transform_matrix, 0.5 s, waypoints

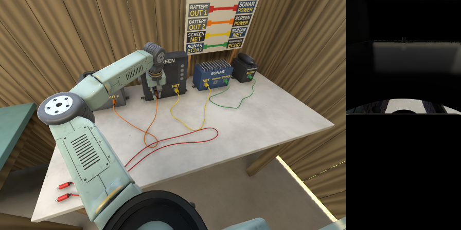R 822 -114 860, 20 0 -98, 0 -100 0, 13. Base. Head -17 47. Camera 231 -24 1321, 66 -20 -72, -30 -95 0
matrix: 0.980 -0.002 0.198 0.822 -0.002 -1.000 0.003 -0.114 0.198 -0.003 -0.980 0.860; gripper: 0.013
base: 0.000 0.000 0.000
head: -0.301 0.812

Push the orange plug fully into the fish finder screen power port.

matrix: 0.976 -0.005 0.217 0.821 -0.005 -1.000 -0.002 -0.114 0.217 0.001 -0.976 0.858; gripper: 0.000
